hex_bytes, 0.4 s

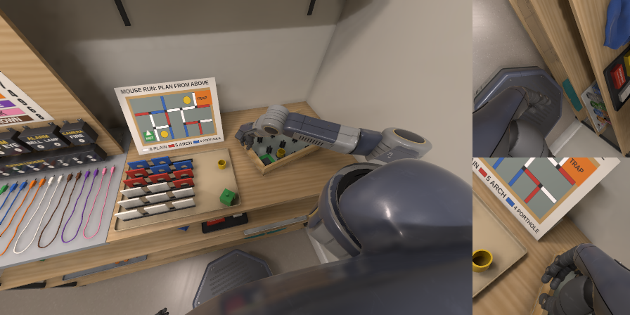R 43 500 452, -1 100 -1, -47 0 88, 12, tips 15 33 124, 24 61 126, 6 60 125, -10 40 66, -21 39 60. L -256 780 -120, 87 14 47, 31 -90 -30, 96, tips 15 12 123, 21 -106 124, 4 -106 125, -13 -107 122, -28 -104 102. Base. Head -25 52. Camera 1466, 0 79 61, 100 0 0

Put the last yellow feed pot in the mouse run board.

C859538247FA7DD7FBDE18008008008008008008008008008008008008008008008017FD7FC800800800000800800800800800800800800800800800800800800800800800800800800
